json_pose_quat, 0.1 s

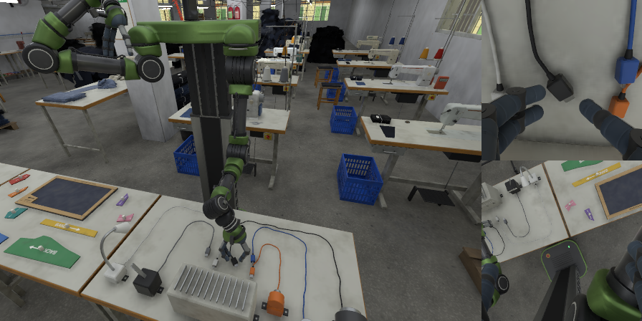R 239 -232 1529, 28 -1 -96, -32 -94 -8, 126, tips 0 -75 146, 12 74 147, -12 74 147. L 571 288 844, 19 1 -98, 3 100 1, 35, tips 0 27 146, 12 -25 147, -12 -26 147. Base. Camera 1058 434 1646, -81 -19 -56, -21 98 -2
{"right": {"position": [0.239, -0.232, 1.529], "rotation": [0.018, -0.976, 0.167, -0.141], "gripper": 0.126, "thumb": [0.000, -0.075, 0.146], "index": [0.012, 0.074, 0.147], "middle": [-0.012, 0.074, 0.147]}, "left": {"position": [0.571, 0.288, 0.844], "rotation": [0.096, 0.017, 0.995, 0.006], "gripper": 0.035, "thumb": [0.000, 0.027, 0.146], "index": [0.012, -0.025, 0.147], "middle": [-0.012, -0.026, 0.147]}, "base": [0.000, 0.000, 0.000]}

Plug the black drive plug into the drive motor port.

{"right": {"rotation": [0.018, -0.976, 0.167, -0.142]}, "left": {"position": [0.566, 0.283, 0.844], "rotation": [0.114, -0.091, 0.989, 0.015], "thumb": [0.000, 0.027, 0.145]}, "base": [0.000, 0.000, -0.001]}
